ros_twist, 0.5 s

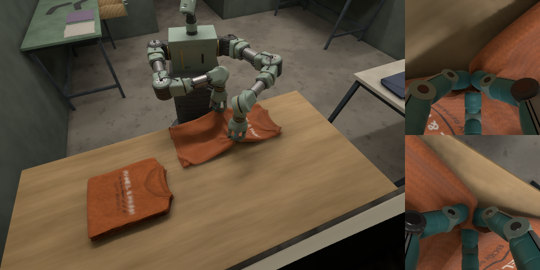R 368 113 85, 0 0 -100, -26 97 0, 4, tips 0 -13 145, 2 3 146, -13 4 143. L 582 170 84, 0 0 -100, 26 -97 0, 4, tips 0 7 145, 6 -6 147, -12 -6 143. Base. Camera 1164 -39 893, -61 4 -79, 10 99 -2

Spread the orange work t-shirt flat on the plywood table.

right_twist: {linear: {x: 0.000, y: 0.000, z: 0.018}, angular: {x: 0.00, y: 0.00, z: 0.00}}
right_gripper: {position: 0.026}
right_thumb: {thumb_x: 0.000, thumb_y: 0.000, thumb_z: 0.000}
right_index: {index_x: 0.000, index_y: 0.000, index_z: 0.000}
right_middle: {middle_x: 0.000, middle_y: 0.000, middle_z: 0.000}
left_twist: {linear: {x: 0.000, y: 0.000, z: 0.018}, angular: {x: 0.00, y: 0.00, z: 0.00}}
left_gripper: {position: 0.029}
left_thumb: {thumb_x: 0.000, thumb_y: 0.000, thumb_z: 0.000}
left_index: {index_x: 0.000, index_y: 0.000, index_z: 0.000}
left_middle: {middle_x: 0.000, middle_y: 0.000, middle_z: 0.000}
cmd_vel: {linear: {x: 0.000, y: 0.000}, angular: {z: 0.000}}
